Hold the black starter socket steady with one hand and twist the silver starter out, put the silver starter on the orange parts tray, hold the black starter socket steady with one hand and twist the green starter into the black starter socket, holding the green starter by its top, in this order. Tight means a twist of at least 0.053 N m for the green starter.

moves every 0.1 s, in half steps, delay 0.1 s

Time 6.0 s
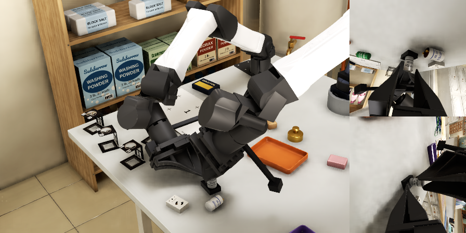C531 R509663460541553425532415458000 L505659458444570545433493426038

R506542497500498503500 L500496503
R504566513511502500500 L501496501496494504500
R504592527524504502500 L500492500
R505620540535506502500 L499490499
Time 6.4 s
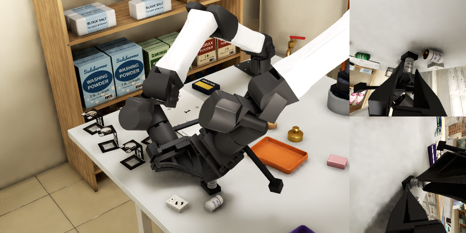C531 R509664460541551424534415461000 L505660458443570544433492426038

R507646552545508503500 L497484500497496506500
R508670568554510503500
R511688582562512503500
R511690585565512503500
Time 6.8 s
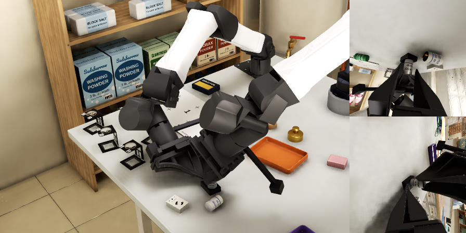C531 R509665460541552425534415460000 L505660457443570543434492425038

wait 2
R504644564548510503500
R498600541533508502500
R497554523517504500500
R499512507503500500500
R499486501499498501500
R500466497497498503500
R499458496497498508500
R500454494497498511500
R500452492
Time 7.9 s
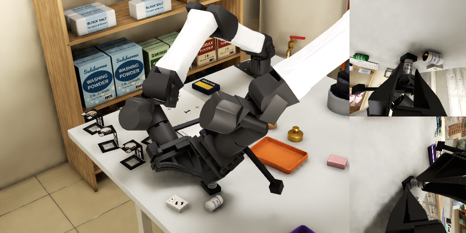C531 R509663460541551425534415460000 L505660457443570543434492425038

R501452490494498514500
R500450489
hold
hold
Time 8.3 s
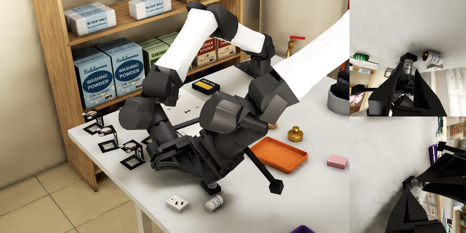C531 R509663460540553425535416460000 L505660457443570543434492425038

hold
R501460493491500506500
R503468497493500501500
R506466494490500501500
R509468494489500500500
R511494494493500499500
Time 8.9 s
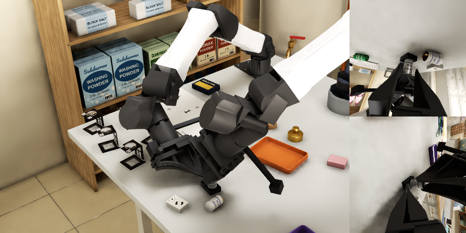C531 R509663460540553425536416460000 L505660457443570543434492425038

R510518496497500497500
R507526496
R504532499501500499500
R506554509511502500500
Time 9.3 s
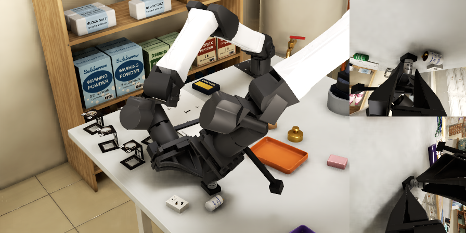C531 R509663460540551424535415461000 L505660458443570543434492425038

R505580520523504500500
R504610535534506500500
R504636550542508500500
R505662565554510500500
R505682579564512502500
R505684582564512502500
R506684581564512502500
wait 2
R504638558547510502500
R504596538531506500500
R504552521517504500500
R504512507504500499500
R504484501500500500500
R501464499497500503500
R500456497500500506500
R497452497501502507500
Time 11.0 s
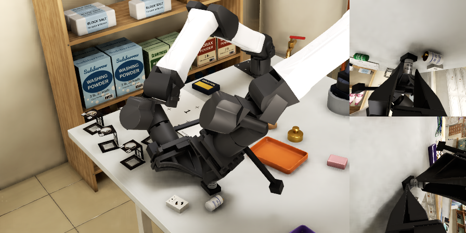C531 R509663460540551424536415461000 L505660458443570543434492425038

hold
R496456496
R497458494500500508500
R497458494497500508500
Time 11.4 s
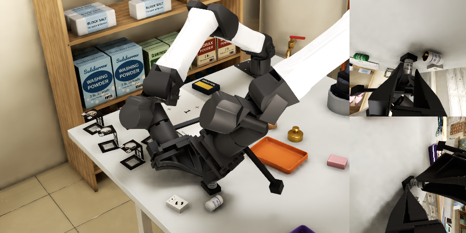C531 R509663460540553425535416459000 L505660458443570543434492425038

hold
hold
R503464494493498504500
R509470494490498501500
R511488494492498497500
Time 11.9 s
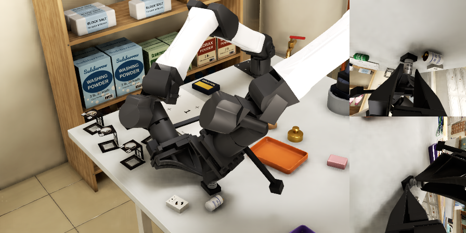C531 R509662460540554425535416458000 L505660458443570543434492425038

R514510494493498496500
R513524496496498496500
R509532497499498499500
R507556507508500500500
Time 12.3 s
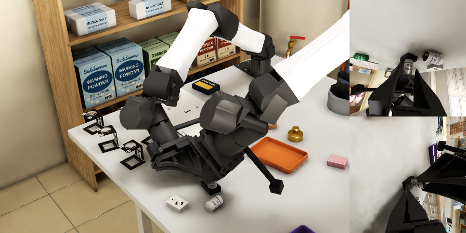C531 R509664460540552425535415460000 L505660458443570543434492425038

R505584520520504500500
R505610534531506500500
R505634548542508500500
R507658564552510502500
R506678578561510502500
R508682579562510503500
R508680579
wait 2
L500492500500500503479
L500498500500500500500
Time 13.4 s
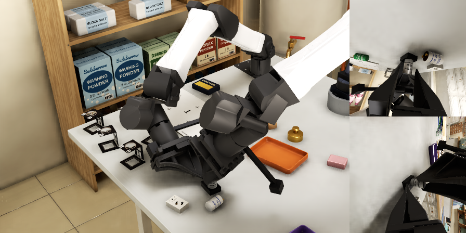C531 R509666460540553425535416459000 L505660458443570543434492425038

L500500500
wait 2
L504502501499498499495
L523522503499490490500
L544542505499480479500
L548548503497468477500
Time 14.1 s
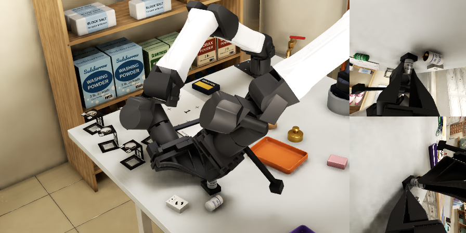C531 R509666460540553425535416459000 L505660458443570543434493425020

L551550503499454476500
L551550503500446475500
L551550503502440476500
L551552503503436475500
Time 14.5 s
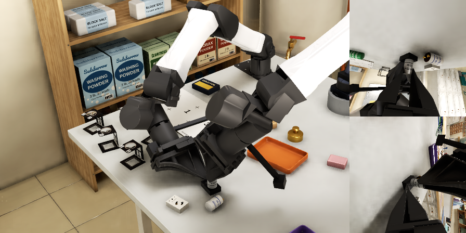C531 R509666460540553425535416459000 L505660458437569535444491418020

L554554503503436475500
L554554503503434475500
L554556503503434475500
L554556503502434476500
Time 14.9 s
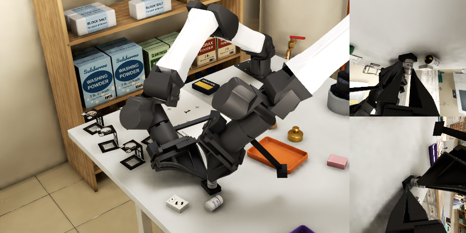C531 R509666460540553425535416459000 L506660458429568518469493405020

L554558500502434476500
L551566500500436475500
L550574499499436473500
L550576499500436472500
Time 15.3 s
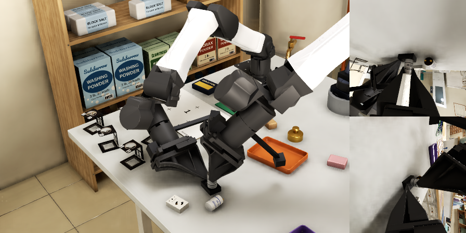C531 R509666460540553425535416459000 L506660458427568502492494401020

L551578498499436470500
L548576498499436473500
L548574498499440473500
L547574499499446473500
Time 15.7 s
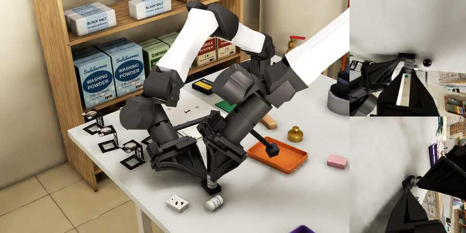C531 R509666460540553425535416459000 L506660457429568481521495402020

L545574498499456473500
L544574499499468473500
hold
hold
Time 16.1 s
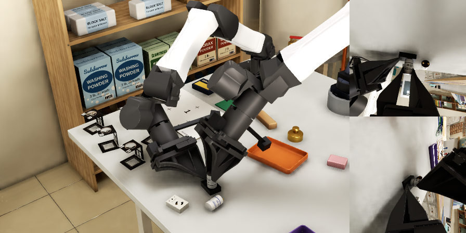C531 R509666460540553425535416459000 L506660457433568469538495408020

L524526499502498484500
L506484497500508494500
L500456497500512500500
L494438500500514503500
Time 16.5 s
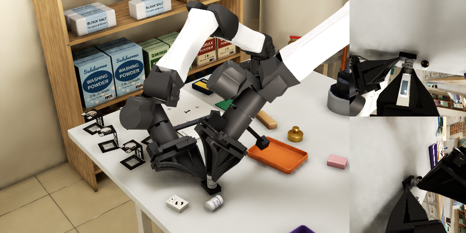C531 R509666460540553425535416459000 L506660456434568466542495409020

L494430503
L494428506500508506500
L494434506
hold
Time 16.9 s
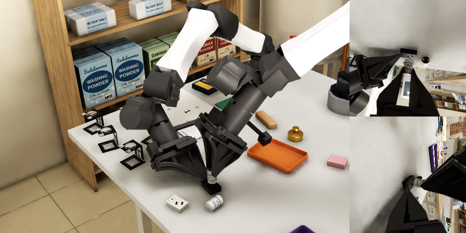C531 R509666460540553425535416459000 L506656457433568469538495408020

hold
hold
R502636557545508503500 L496458504503500506500
R500594537530506502500 L497448508506498506500
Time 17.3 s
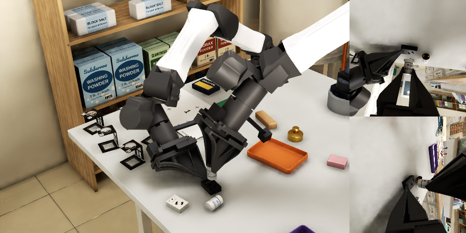C531 R509666460540553425535416459000 L506654457433568469538495408020

R500550517516504502500 L504440518511496500500
R503508503503500500500 L514438528516494493500
R499478501499498501500 L529460536523488480500
R493456507497498503500 L549488541527484468500
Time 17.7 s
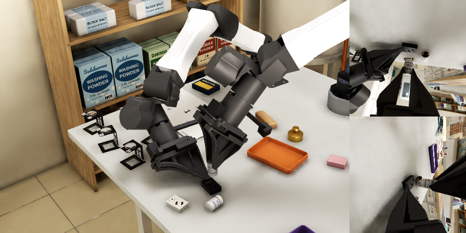C531 R509664460540552425535415460000 L506651458436570470539496408020

R487450527499498501500 L567512549531482458500
R480448548500498500500 L582532552534478449500
R467434563494502503500 L590542554537476444500
R450420575486508503500 L596546555539474440500
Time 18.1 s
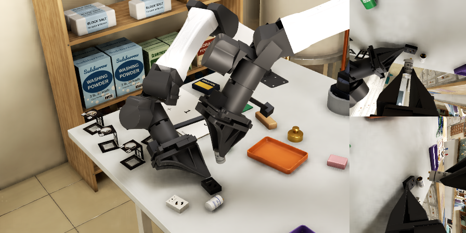C531 R508663461540553425535416459000 L511648461444579473545502411020

R447410575477516500500 L597540553540472441500
R453408563472524497500 L596532555541470442500
R460412545465532498500 L596524555541470442500
R466418531462540498500 L594520556541468442500
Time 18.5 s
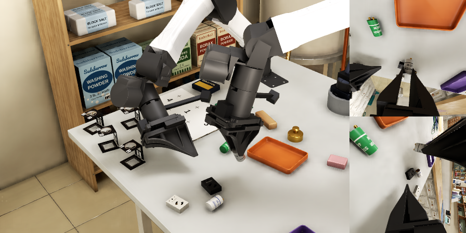C531 R501656474534550420530414458000 L522653468469594483556504417020

R466416522458542500500 L597518556540470441500
R464412518453544501500 L600518553537470441500
R456404515450546501500 L601516549536470439500
R450398518449550502500 L599516546534468441500
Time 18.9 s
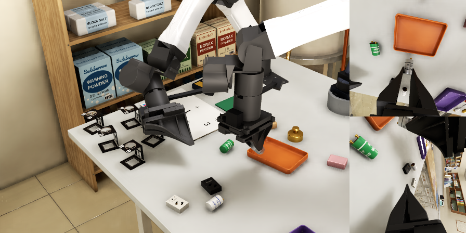C531 R499651480521540411519409464000 L534656475493600497565502424020

R450396518450550504500 L586524545533468448500
R453398518452546505500 L573536543531470455500
R459406515458540505500 L560550539526476463500
R466416511463532505500 L546558530520484472500
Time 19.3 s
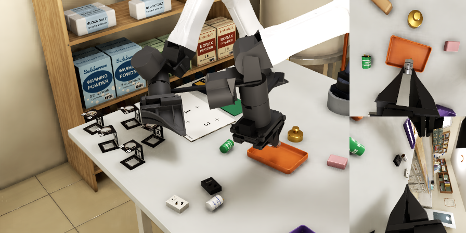C531 R496646483506527404512404474000 L543657479511599508572498431020

R476438504473520504500 L530556519511490480500
R484458498483510503500 L511550509506494492500
R490470496 L501540504
hold
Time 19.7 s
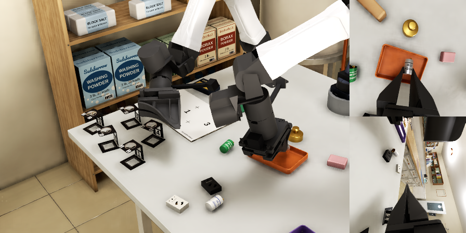C531 R493640484496515401510402484000 L549664482522596515575494434020

hold
hold
hold
hold
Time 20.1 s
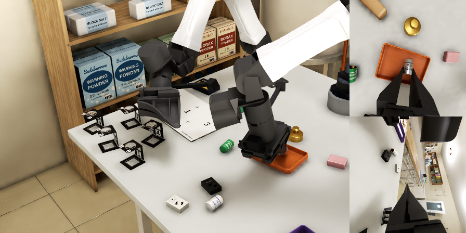C531 R493639484496515401510402485000 L549665482520597515575495434020

L504516501501496496515
hold
hold
L504516501
hold
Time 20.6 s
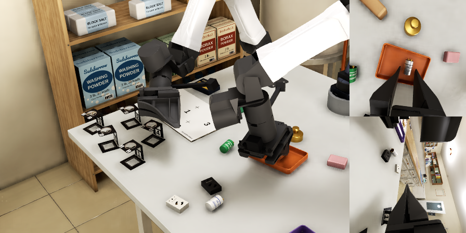C531 R493639484496515401510402485000 L549665482520597515575495434035

hold
L504510501
L500484500500498500500
L496456499501500504500
L490430504501500507500
L479414510500498511500
L445426518497496520500
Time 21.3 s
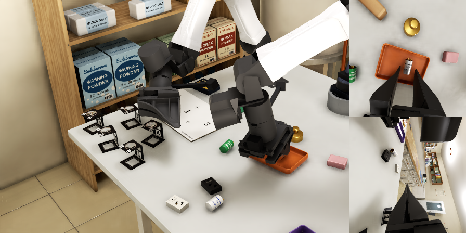C531 R493639484496515401510402485000 L549664482521597515575494434035

L412450525496494530500
L379476537495494538500
L354498548495492547500
L341518552497492551500
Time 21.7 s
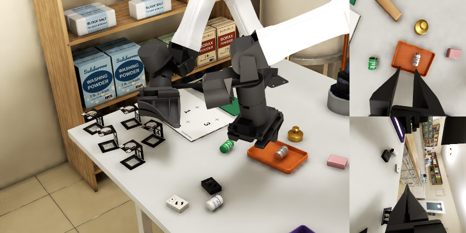C531 R493639484496515401510402485000 L540655484509598515576503435035

L344536550495490549500
L377550537
L414558526
L445552515
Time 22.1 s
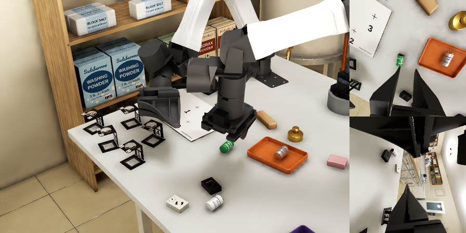C531 R493639484496515401510402485000 L522657491489598514575518436035

L467542507500496511500
L483532503
hold
hold
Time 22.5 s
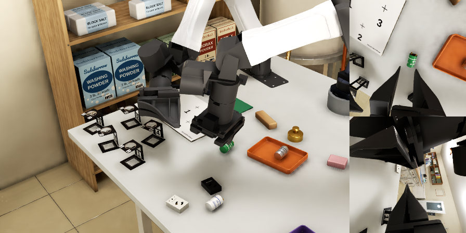C531 R493639484496515401510402485000 L515661492481597514575524438035

hold
L506524500494504494500
L513532502490508490500
L516546502487510490500
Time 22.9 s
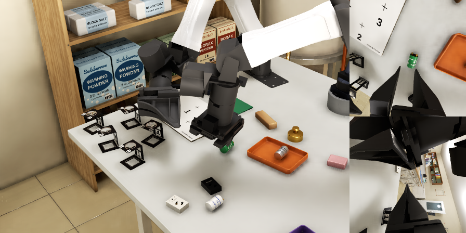C531 R493639484496515401510402485000 L515662493480597514574524438035

L517560500487510490500
L514560503490508490500
L513554502496504493500
L508548500
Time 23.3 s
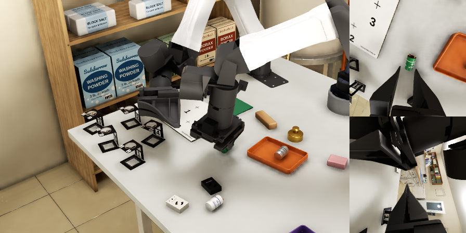C531 R493639484496515401510402485000 L516665493482598511574521436035

L506540500
hold
hold
hold
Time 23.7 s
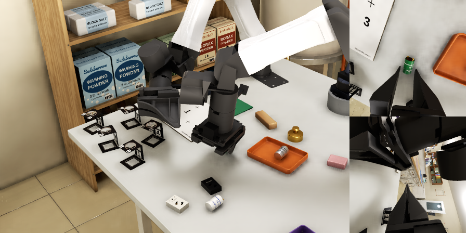C531 R493639484496515401510402485000 L516668493483598511574520435035

hold
L506528500497502497497
L506530500497502497496
hold
L508528500499502496497
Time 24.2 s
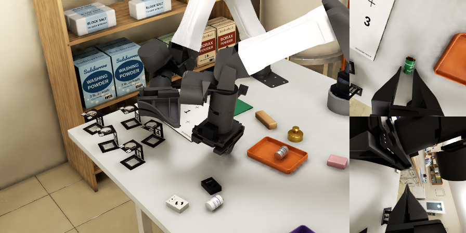C531 R493639484496515401510402485000 L516668493483598511573520435031

hold
L506524500499502496497
hold
L507524501499502496497
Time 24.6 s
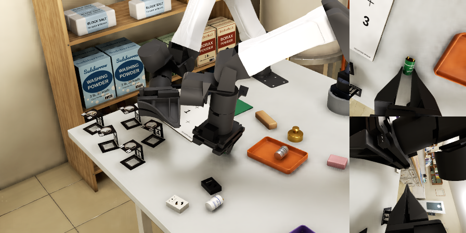C531 R493639484496515401510402485000 L516669493483598511573520435025

hold
L507524501499502496497
hold
R494488500497502503500 L507510499497502497500
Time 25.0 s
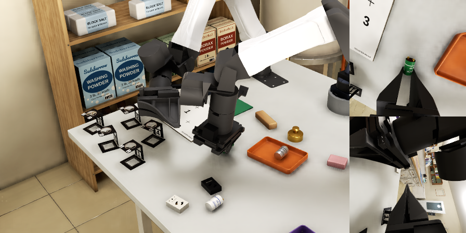C531 R493639484496515401510402485000 L516669493482598511573521435021

R499494501499502501500 L501476496500500503500
R501500501500500500500 L500444486499500507500
L502420470494500508496
R504500499 L503400449487502510509
R514500492499502499500 L494380419479502515500
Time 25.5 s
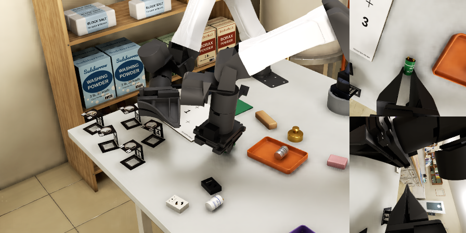C531 R493639484496515401510402485000 L517667492484598511574519435020

R527500479 L483376385467500521500
R544504457499504499500 L479384353457500522500
R566504433497504497500 L480400334449498519500
R581496409494504500500 L480412326443500519500
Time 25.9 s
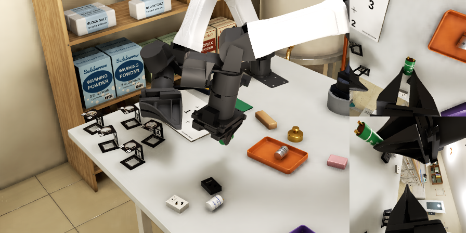C531 R496639481496515401510402485000 L514654479476597500573518434021

R586494399493506499500 L480424332445500515500
R579494403493508499500 L483440351450502509500
R563496413 L487452381460502505500
R543498430497512497500 L491468419472504500500
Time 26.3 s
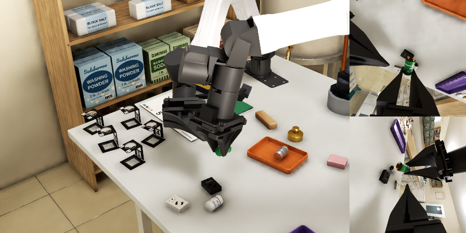C531 R512639468498514401510402486000 L511647458471593479573508432021

R524498448500512497500
R510498462 L502494473487504496500
R500498475500508500500 L503500483492502497500
L503504486494500497500
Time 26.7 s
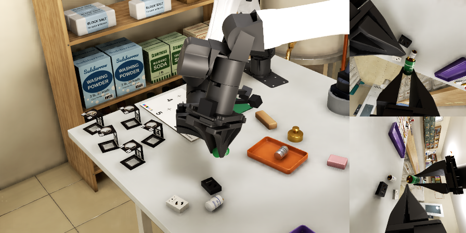C531 R518638462496513401510401487000 L510643452468591472572504431021

L503504489
hold
L501504490
R500510489503502497500
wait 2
R509486497496504496500
R516464504490506496500
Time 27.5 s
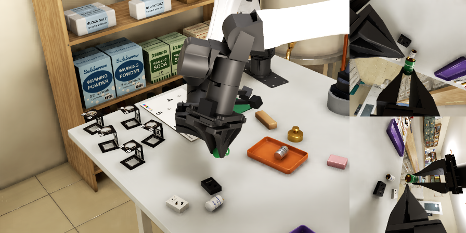C531 R517637461493512401511401487000 L510643451468590471572503431021

R524448507485508493500
R532440507482510490500
R534452492485510490500
R530466471489508491500
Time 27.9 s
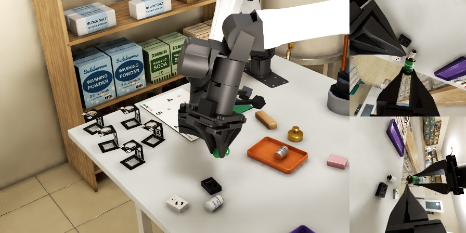C531 R519637461491512401507401487000 L510643451468590471572503431021

R524478465493506493500
R517484466
R509486472
hold
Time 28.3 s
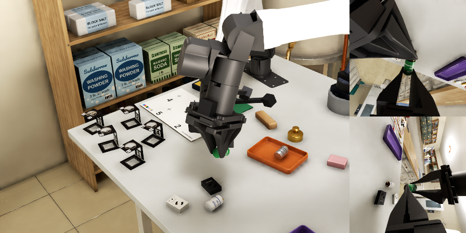C531 R524634459490509401504401490000 L510643451468590471572503431021

R500506486
hold
hold
R496508490499498501500 L501502496499500499500
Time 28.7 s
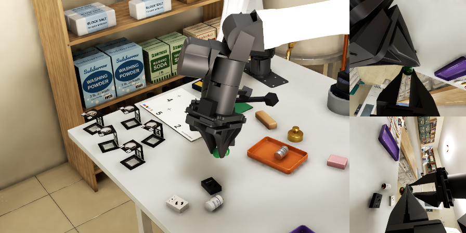C531 R524632457489508401504400492000 L510643451468590471572503431021

R493508490497496506500 L501500499500500500500
R489526489500496506500 L500494500500500503500
R487544490506496506500 L499490501
R487550490504498504500 L501492504501502501500
R486552491504500501500 L504494507503502500500
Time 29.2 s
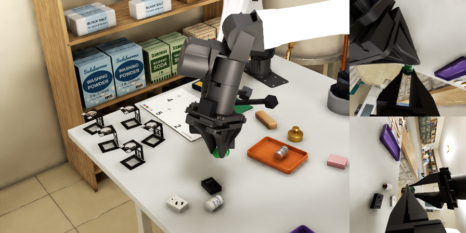C531 R523634457489508401505400492000 L510643451468590471572503431021

R479546490503502503500 L508498511506502497500
R473532487499504504500 L513500513506504494509
R470520484 L513502513
R468514481494504506500 L514504511
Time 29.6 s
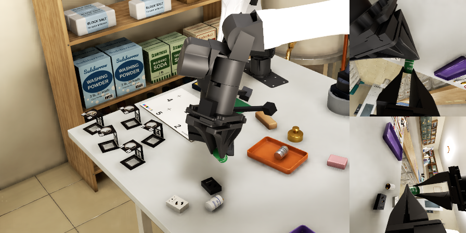C531 R522638456490508401505401491000 L510643452468590471572503431021

R469510480 L514504511504502493500
R470506481 L515506510
hold
R476500490 L515506510
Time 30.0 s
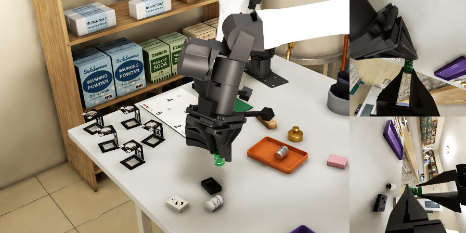C531 R521640454490508401506401492000 L510643452468590471572503431021

hold
hold
R486490508494502506500 L507504504501502496504
R493484524494498506500 L501500501500500500500
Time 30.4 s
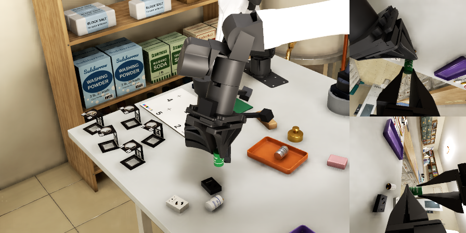C531 R520641454490508401506401492000 L510643452468590471572503431021

R488494540500496506500 L500500500
R483508551507492504500 L500500500
R474502545513484510500 L500500500500500500504
R471484528514474514500
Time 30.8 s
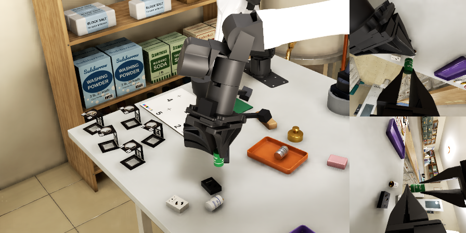C531 R520642456490508401506401491000 L510643452468590471572503431020

R474500517520464514500
R482526507528456512500 L500504503
R483538506535450510500 L497522508496496499500
R486558511544446510500 L493544515493490499500
